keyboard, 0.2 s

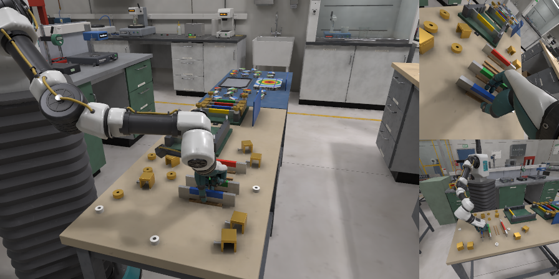R -16 501 696, 0 100 0, 28 0 96, 31, tips 15 24 125, 24 70 126, 7 70 126, -10 40 66, -21 39 59. Base. Camera 1381, -1 43 90, 100 1 0

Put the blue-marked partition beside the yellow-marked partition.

> f1
